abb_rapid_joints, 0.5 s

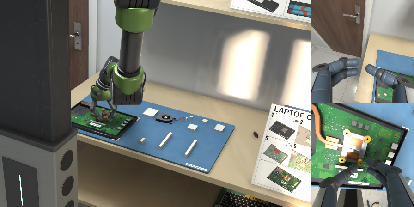R joints -35 11 74 31 -78 99, 435 66 896, 6 -14 -99, 35 -92 16, 21, tips 0 -20 145, 12 17 146, -12 19 147. L joints 42 -13 129 57 -96 58, 461 371 1152, 71 15 -68, 18 -98 -2, 12, tips 0 15 129, 12 -14 130, -12 -14 131. Torso joints 819. Base. Camera -997 -737 1854, 82 33 -47, 41 -91 7
T_ROB_R: MoveAbsJ [-34.7,10.7,73.6,30.7,-77.6,99.1], vmax, fine, tool0;
T_ROB_R: g_MoveTo 20.9;
T_ROB_R: Set_thumb [0.0,-20.1,145.1];
T_ROB_R: Set_index [11.5,17.0,146.5];
T_ROB_R: Set_middle [-11.5,18.9,146.9];
T_ROB_L: MoveAbsJ [42.0,-12.6,129.2,56.6,-96.3,57.7], vmax, fine, tool0;
T_ROB_L: g_MoveTo 12.5;
T_ROB_L: Set_thumb [0.0,15.2,129.3];
T_ROB_L: Set_index [11.5,-14.4,130.1];
T_ROB_L: Set_middle [-11.5,-14.3,130.5];
Set_torso [819.2];
Set_base [0.0,0.0,0.0];

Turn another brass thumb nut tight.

T_ROB_R: MoveAbsJ [-34.3,14.0,69.5,30.5,-90.3,77.3], vmax, fine, tool0;
T_ROB_R: g_MoveTo 11.4;
T_ROB_R: Set_thumb [0.0,-17.7,144.9];
T_ROB_R: Set_index [11.5,15.4,146.4];
T_ROB_R: Set_middle [-11.5,14.9,145.7];
T_ROB_L: Set_thumb [0.0,14.5,129.1];
T_ROB_L: Set_index [11.5,-14.5,130.1];
T_ROB_L: Set_middle [-11.5,-13.7,130.4];
Set_base [-0.1,-0.2,0.0];
